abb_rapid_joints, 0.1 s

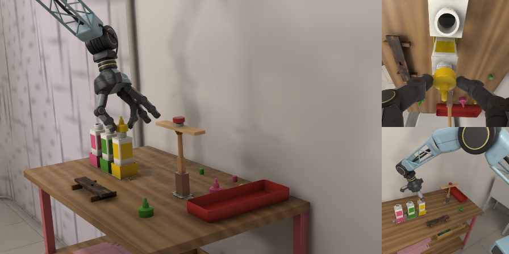R joints -47 54 -12 74 -9 63 35, 704 426 174, 5 -34 -94, 99 14 0, 36, tips 0 -32 176, 30 110 168, 0 28 178, -30 115 165. Torso joints 582. Camera 165 -1229 516, 42 88 -21, 90 -44 -5
MoveAbsJ [-46.6,54.1,-12.1,74.5,-8.6,62.6,35.3], vmax, fine, tool0;
g_MoveTo 36.4;
Set_thumb [0.0,-32.2,175.6];
Set_index [30.3,109.7,168.0];
Set_middle [0.0,27.5,177.9];
Set_ring [-30.3,114.7,164.9];
Set_torso [581.7];

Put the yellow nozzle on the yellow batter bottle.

MoveAbsJ [-46.6,54.1,-12.1,74.6,-8.6,62.4,35.4], vmax, fine, tool0;
g_MoveTo 21.2;
Set_thumb [0.0,-28.4,175.1];
Set_index [30.3,110.1,167.7];
Set_middle [0.0,23.2,176.8];
Set_ring [-30.3,110.7,167.9];
